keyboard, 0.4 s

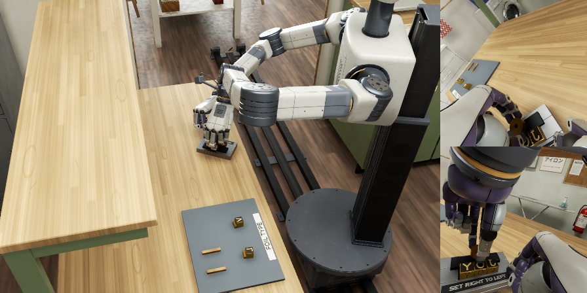R -48 977 1162, -7 81 -58, -80 -39 -45, 0, tips 21 44 80, 17 51 125, 6 43 74, -10 40 66, -23 38 60. L -18 956 1100, 0 100 0, 35 0 94, 21, tips 15 -27 124, 24 -62 126, 6 -63 125, -10 -40 64, -21 -39 58. Base. Camera 1004, 0 66 75, 100 0 0

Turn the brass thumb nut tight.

L> s1 e20 x16 thumb 0 -1 0 index -1 1 -1 middle 0 2 -1 ring 0 0 -2 little 0 -1 -2
